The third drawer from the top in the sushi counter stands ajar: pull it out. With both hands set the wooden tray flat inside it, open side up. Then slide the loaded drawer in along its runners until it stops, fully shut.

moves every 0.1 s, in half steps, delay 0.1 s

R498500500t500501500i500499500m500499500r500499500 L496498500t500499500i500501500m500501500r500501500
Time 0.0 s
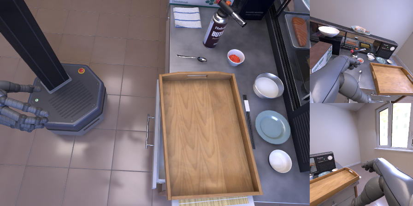C566 R437626307579560514545459421096t515488623i521606624m504606625r487607622l472604602e369684324 L496616421522559423403504475096t515512623i521394624m504394625r487393622l472396602e470650498

R500506494502504498500t500509501i500491501m500491500r500491500l500493504 L500498494502500498500t500491501i500509501m500509500r500509500l500507504
R503518486506508496500t500511501i500487501m500488500r500488500l500491505 L507496484504502494500t500489501i500513501m500512500r500512500l500509505
R507536476508516492500t500515501i500486501m500488500r500488500l501491504 L512492469507506490500t500485501i500514501m500512500r500512500l501509504
R510550465509522489500t500513500i500488500m500488500r500488500l501490504 L518490459509506485500t500487500i500512500m500512500r500512500l501510504
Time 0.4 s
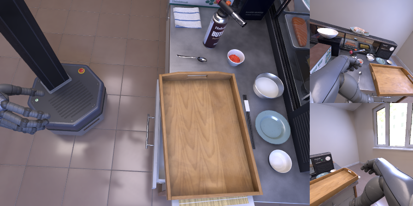C566 R438629305581558512540460418083t515497624i521594625m504597625r488597622l472597606e369686326 L497616418523560424403507477083t515503624i521406625m504404625r487403622l472403606e471649498

R512564459509528489500t500512500i500489500m500488500r500488500l500492503 L522490453511506483500t500488500i500511500m500512500r500512500l500508503
R510576453509532489500t500513500i500489500m500488500r500488500l500487502 L525488447511508481500t500487500i500511500m500512500r500512500l500513502
R507586452503536490500t500512500i500488500m500488500r500488500l500488500 L527488444513510481500t500488500i500512500m500512500r500512500l500512500e525478475
R506592456496536494500t500510500i500489500m500488500r500488500l500490499 L525488445513508481500t500499500i500501500m500500499r500506500l500507499e523474477
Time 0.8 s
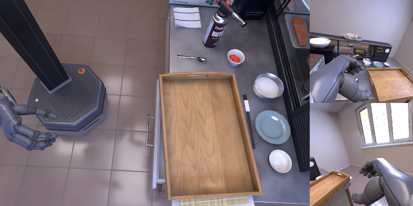C566 R441644294586551497518464409053t515513624i521580626m504582625r488582622l473583610e364697338 L503614407526564428404521484053t515487624i521420626m504418625r488418622l473417610e477645492

R506594466484532499500t500503500i500494500m500495500r500495500l500498499 L525488445513508479500t501489498i500505499m500503499r500506500l500504499e522474471
R511590475476528503500t500502500i500497500m500495500r500496500l500496500 L525488443513508479500t500499500i500503500m500505500l500503500
R520580493470518506500t500503500r500498500 L527488442511508479500t500497500m500504501r500503500
R530568508464508508500i500497499m500498499e482510533 L527488442511508479500t499501501m500504501e518480469
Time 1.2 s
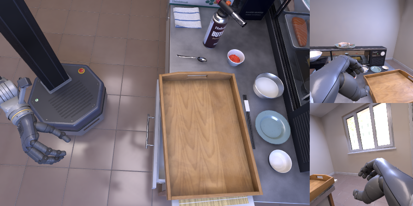C566 R444664287583549471498452412038t515520624i521572626m504573625r488573622l472576609e356707355 L510612395531567433407536493040t516480624i521426625m504424625r488425622l472423609e482640486

R539560522462498510500t501510498i500494499m500497499e476508537 L525488445513510479500t500488498i500506499m500502499e516478471
R544552530465490512500t500501500i500501500m500499500 L525488445513510481500t502476494i500512497m500506498e516478469
R548548540469484512500i500502500m500500501 L525488445513508481500t500502500i500499500m500501500
R552548545471482512500 L525488445513508479500
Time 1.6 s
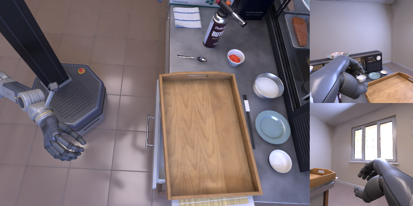C566 R453677292580546462506431428029t515525624i521569625m504570625r488572622l472574609e351710364 L517610383536569437413549504019t516465621i521435624m504428624r488426622l472424609e486635480

R555548549473478513500i500501500 L527488442511508479500
R555548553475476513500 L527488442511508481500e514484467
R553548557475474513500 L525488445513508481500e512480465
R551552563477472513500 L525488445513508479500e512484463
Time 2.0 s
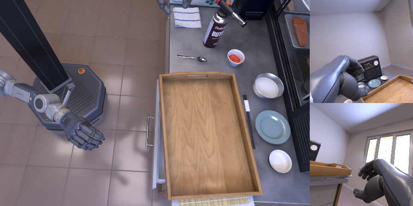C566 R466688303581547466524419446033t515523624i521571625m504571626r488572622l472574609e350710366 L523608370542569441422560515037t515480624i521427625m504427625r488426622l472424609e489631472

R549554563481472513500 L525488445513510479500e510484461
R549554563483470513500 L525488445513510479500e508484464
R545556564483470515500 L525488445511508479500e508486460
R542560566485470517500 L525488443511508481500e508488458
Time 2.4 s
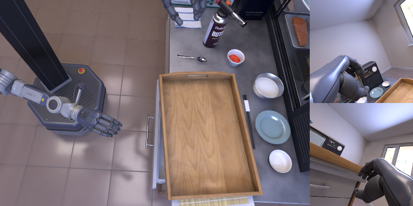C566 R477700318583551477543416467033t515523624i521571625m504571626r488572622l472574609e352710367 L530606358549568445433569527038t515480624i521427625m504427625r488426622l472424609e492627464

R535558564487470515500 L523490445511508481500e508494456
R529556561489472515500e517496489 L521490451511508481500e509510451
R525550555491476515500 L520490457511508483500e507514452
R519542547493478512500 L518490463507506486500e504504462
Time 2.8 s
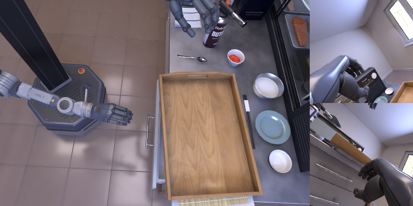C566 R485713332580559489558419486033t515523624i521571625m504571626r488572622l473574609e355709364 L536604346555566448445575537038t515480624i521427625m504427625r488426622l472424609e493626454

R512532535494482508500 L513494471505504490500e501496476
R507522524496488506500 L505494478504504492500
R503514516498492504500 L501494488502502496500
R500504506 L498496496502500498500
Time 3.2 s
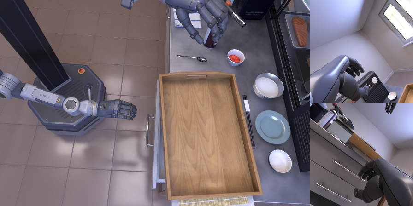C566 R488721339577564495564423496033t515523624i521571625m504571626r488572622l473574609e357708361 L539602340557564449451577542038t515480624i521427625m504427625r488426622l472424609e494626448

R498498502500500500500
hold
R498498500
hold
hold
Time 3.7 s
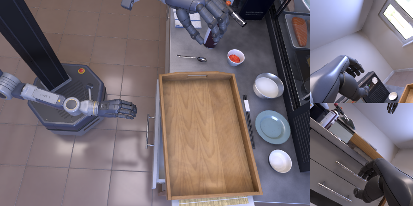C566 R488721340577564496564423496033t515523624i521571625m504571626r488572622l472574609e358708361 L540602340558564450452577542038t515480624i521427625m504427625r488426622l472424609e494625448

L494498500
hold
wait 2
R498500500 L496500500
R498508500e502508498 L496506500e500510498
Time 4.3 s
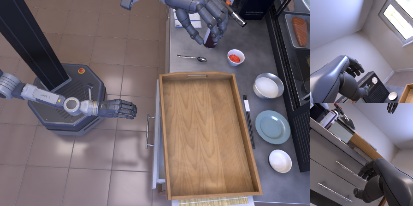C566 R488721340577564496564423496033t515523624i521571625m504571626r488572622l472574609e358708361 L539602340558564450452577542038t515480624i521427625m504427625r488426622l472424609e494625448

R498518500e502518496 L496518500e500520498
R498528500e502530498 L498528500e500530498
R498536500e502538500 L498534500e500538498
R496544500e502542500 L496542500e500546498
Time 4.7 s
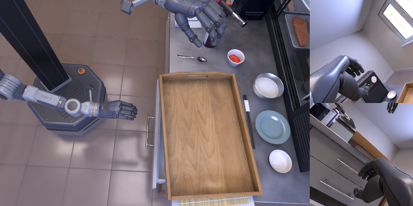C566 R488725339577564496564423496033t515523624i521571625m504571626r488572622l472574609e358712361 L539606340558564450452577542038t515480624i521427625m504427625r488426622l472424609e494629448

R496550500e502542504 L496550500e502550500
R498548500e504540504 L496548500e502548500
R498542500e504540500 L496542500e500544498
R498538500e502540498 L496538500e500542498
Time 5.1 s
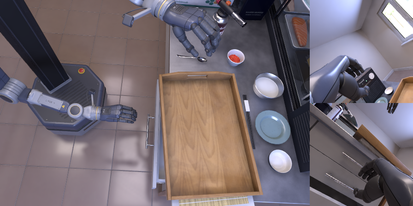C566 R488736340577564496564423496033t515523624i521571625m504571626r488572622l472574609e358721362 L539617340558564450452577542038t515480624i521427625m504427625r488426622l472424609e494639448

R498538500e502540498 L496538500e500542498
R498536500e502540498 L496536500e500540498
R498538500e502540500 L496538500e500542498
R498538500e502540500 L496538500e500540498
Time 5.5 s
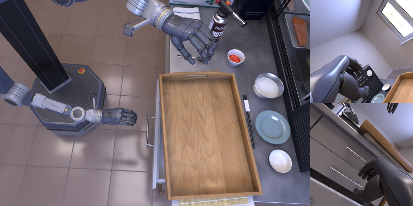C566 R488745340577564496564423496033t515523624i521571625m504571626r488572622l472574609e358730362 L539626340558564450452577542038t515480624i521427625m504427625r488426622l472424609e494648448

R498540500e502540500 L496540500e500542498
R498538500e502540498 L498538500e500542498
R498540500e502540498 L498538500e500542498
R498538500e502540498 L496536500e500540498
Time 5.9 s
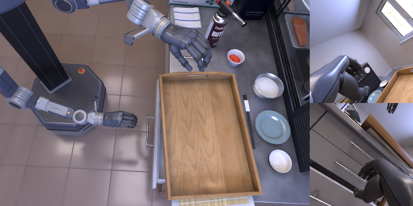C566 R488754340577564496564423496033t515523624i521571625m504571626r488572622l473574609e358739362 L539635340558564450452577542038t515480624i521427625m504427625r488426622l472424609e494658448

R498538500e502540500 L496538500e500542498
R498538500e502540500 L496538500e500542498
R498540500e502540500 L498540500e500542498
R498538500e502540498 L498538500e500540498
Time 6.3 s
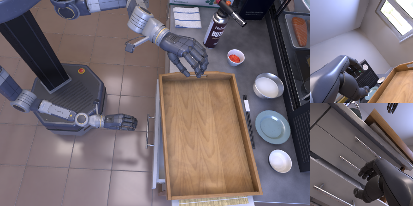C566 R488763340577564496564423496033t515523624i521571625m504571626r488572622l472574609e358748362 L539644340558564450452577542038t515480624i521427625m504427625r488426622l472424609e494667448

R498538500e502540498 L498538500e500542498
R498538500e502540500 L496538500e500542498
R498538500e502540500 L496538500e500542498
R498538500e502540498 L496536500e500540498
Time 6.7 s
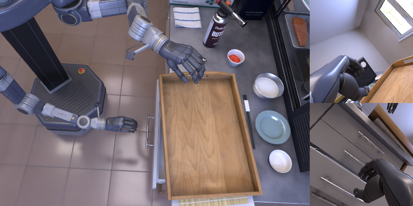C566 R488772339577564496564423496033t515523624i521571625m504571626r488572622l472574609e358757362 L539653340558564450452577542038t515480624i521427625m504427625r488426622l472424609e494675448

R498536500e502540498 L496534500e500538498
R498530500e500540496 L498530500e500536498
R498522500e500536494 L498524500e500530498
R498512498e500522496 L496514500
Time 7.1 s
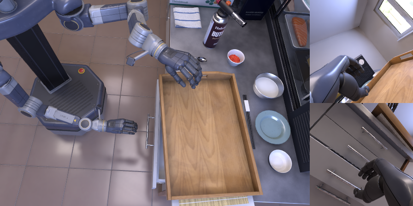C566 R488780340577564496564423496033t515523624i521571625m504571626r488572622l472574609e358766361 L539661340558564450451577542038t515480624i521427625m504427625r488426622l472424609e494684448

R498504500
hold
hold
hold
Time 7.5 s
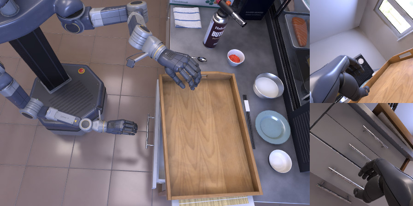C566 R488781339577564496564423496033t515523624i521571625m504571626r488572622l472574609e358769361 L539663340558564450452577542038t515480624i521427625m504427625r488426622l472424609e494686448

R512502501
R528506499
R546512496
R556518495
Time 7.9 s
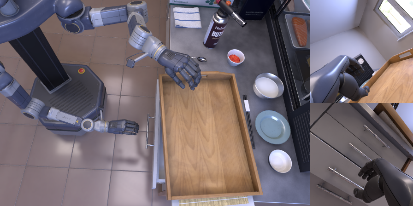C566 R491782339577564496564423496033t515523624i521571625m504571626r488572622l472574609e361768361 L539663340558564450452577542038t515480624i521427625m504427625r488426622l472424609e494686448

R558522497 L498498500
R554526497
R544526500498500502500
R532522500
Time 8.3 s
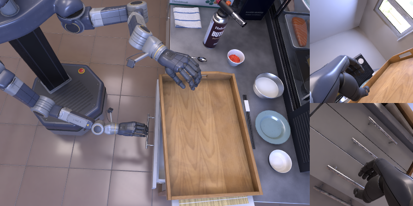C566 R504788338577564496564423496033t515523624i521571625m504571626r488572622l472574609e375762362 L539663340558564450452577542038t515480624i521427625m504427625r488426622l472424609e494686448

R520516499500500500500
R512510499
hold
R500500500
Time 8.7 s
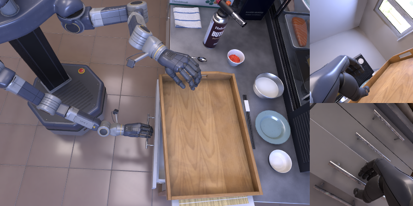C566 R509792338576565496564424497033t515523624i521571625m504571626r488572622l472574609e384757363 L539663340558564450452577542038t515480624i521427625m504427625r488426622l472424609e494686448

hold
hold
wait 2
R496496498
hold
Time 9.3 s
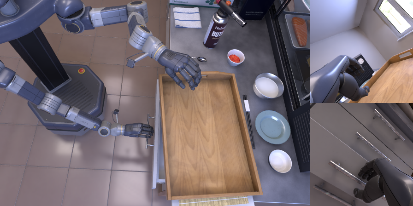C566 R510792338576565496565424497033t515523624i521571625m504571626r488572622l472574609e384757363 L539663340558564450452577542038t515480624i521427625m504427625r488426622l472424609e494686448

R496496500
hold
R498498500
hold
Rt500505500i500496500m500494500r500495500l500495500
